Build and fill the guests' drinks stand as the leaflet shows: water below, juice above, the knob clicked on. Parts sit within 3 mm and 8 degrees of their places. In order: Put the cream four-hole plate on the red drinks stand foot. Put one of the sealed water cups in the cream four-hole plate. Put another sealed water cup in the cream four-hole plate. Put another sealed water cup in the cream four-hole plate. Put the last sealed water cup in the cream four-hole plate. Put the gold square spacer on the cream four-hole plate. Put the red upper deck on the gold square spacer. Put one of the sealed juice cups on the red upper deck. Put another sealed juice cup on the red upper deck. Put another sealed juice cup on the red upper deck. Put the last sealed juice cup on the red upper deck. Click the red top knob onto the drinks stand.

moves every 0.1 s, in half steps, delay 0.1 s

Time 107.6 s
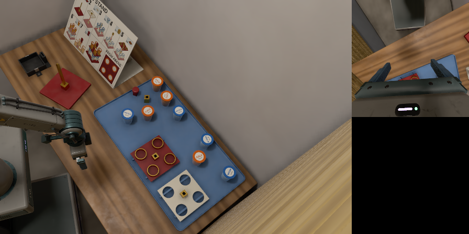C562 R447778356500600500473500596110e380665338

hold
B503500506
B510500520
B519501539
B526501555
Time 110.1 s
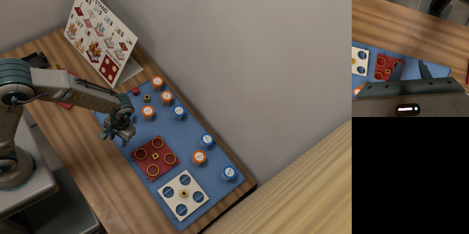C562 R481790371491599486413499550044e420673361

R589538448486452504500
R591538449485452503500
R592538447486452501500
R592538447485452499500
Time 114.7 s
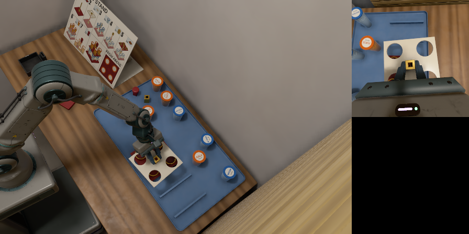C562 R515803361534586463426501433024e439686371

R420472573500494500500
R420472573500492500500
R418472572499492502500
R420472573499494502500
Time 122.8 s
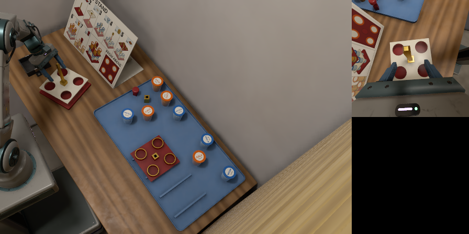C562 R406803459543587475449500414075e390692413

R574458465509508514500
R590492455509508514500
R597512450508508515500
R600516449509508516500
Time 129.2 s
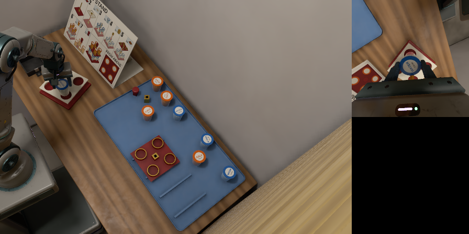C562 R414801441500600500403500475056e403675386

R500538500
R500552500
R502552501
R500542500
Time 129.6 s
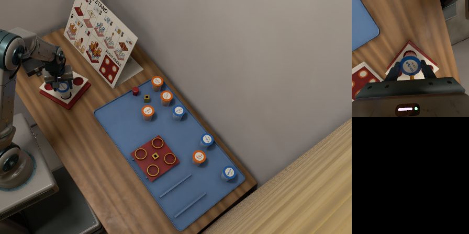C562 R414808441500600499403500475056e405678390

R500528500
R500514500
hold
hold
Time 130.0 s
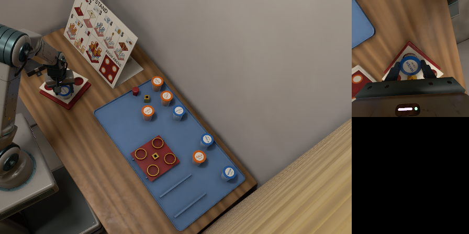C562 R414815441500600500403500475056e407681395

hold
hold
R500500500500500500519
hold
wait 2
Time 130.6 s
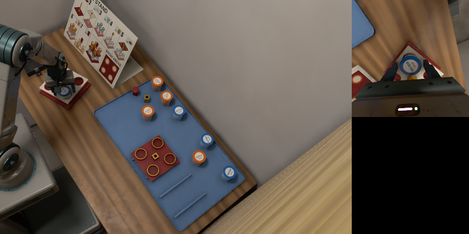C562 R414815441500600500403500475075e407681396

R501488498
R501466498
R515446497500502500500
R541434495500506500500
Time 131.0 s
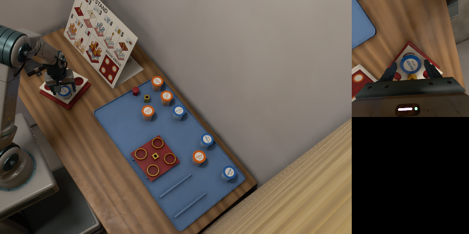C562 R414812441500600499403500475075e406680393

R570446492500512500500
R594474489500516500500e525496479
R609498488500520500500e536510497
R614506486500520500500
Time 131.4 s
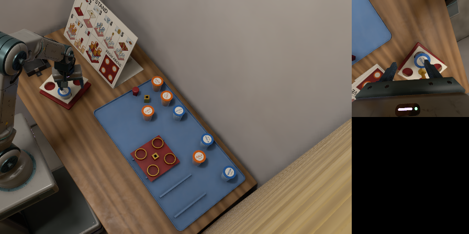C562 R427802439500600500402500482075e408676385

R614504486500518500500
R614504486500518500500
R613504488500520500500
R614506486500520500500
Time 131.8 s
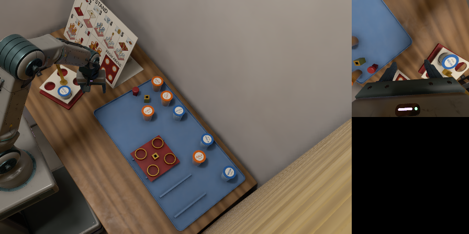C562 R451803436500600500400500496075e419680385

R614504486501518498500
R612504486501518498500
R611504487500520500500
R614504486500520500500
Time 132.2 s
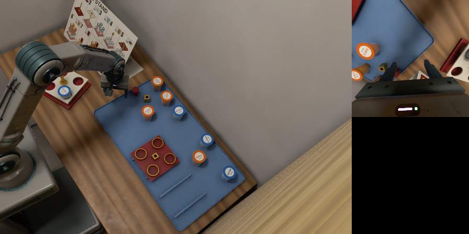C562 R475804433500600500400500510075e430686385

R614506486501520498500
R614504486501518498500
R612504486500518500500
R613504488500520500500
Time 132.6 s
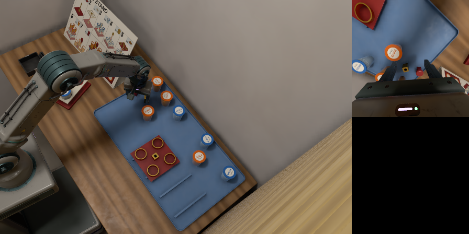C562 R498805430500600500403500524075e442695386

R613506488501520498500
R614504486501518498500
R610504486501518498500
R602504487501518498500
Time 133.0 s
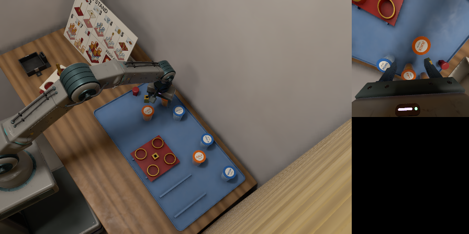C562 R522806427499600500407499537075e454710386

R584504491501514498500
R563502493500510500500
R539502496500506500500
R519500499
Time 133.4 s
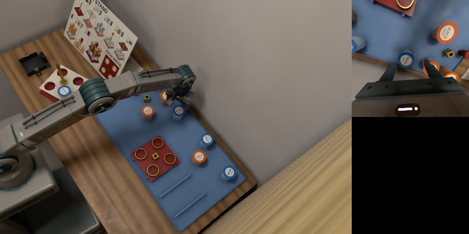C562 R540806425499600500411499546075e463728386

R505500498499502497500
hold
R500500500
hold
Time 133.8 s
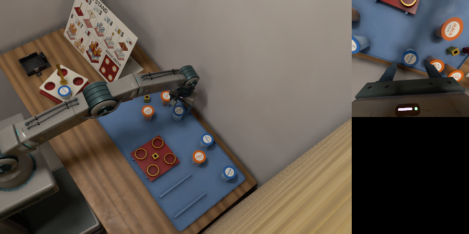C562 R542807424500600500412500548075e464731386

hold
hold
R500516500
R501532498
R501544498
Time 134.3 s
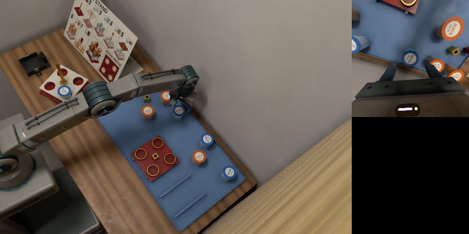C562 R542807424500600500412500548075e465731387

R501542498
R500536500
R498526499
R498514499
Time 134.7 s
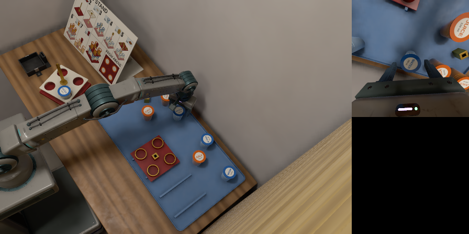C562 R543816424500600500412500548075e466735387

hold
hold
R500500500502500501460
R500500500502500501460
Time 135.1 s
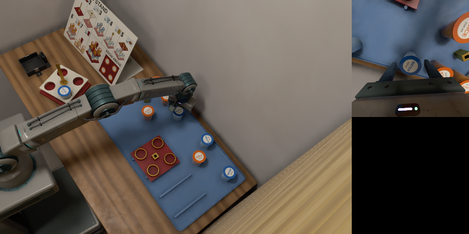C562 R542818424500600500412500548075e466736387

R501500498500500500460
R500500500500500500490
R500496500500500500490
R500478500500500500490
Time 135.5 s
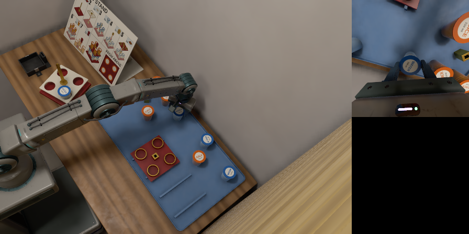C562 R542818424500600500412500548056e466736387

R500454500
R495426502
R482410504
R457410513
